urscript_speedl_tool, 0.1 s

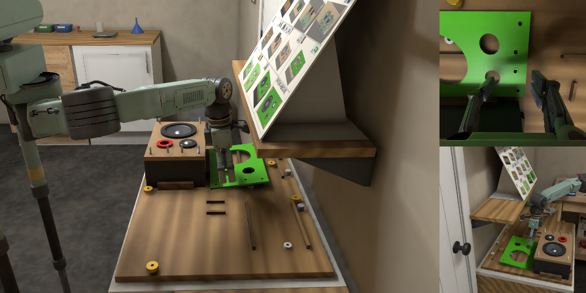R 21 526 926, 13 99 0, 3 0 -100, 70. Base. Camera 590, 0 44 90, 100 0 0

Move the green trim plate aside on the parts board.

speedl(in_tool([-0.008, 0.001, 0.054, 0.00, 0.00, 0.00]), a=5)
rq_move(106)
set_base([0.000, 0.000, 0.00])
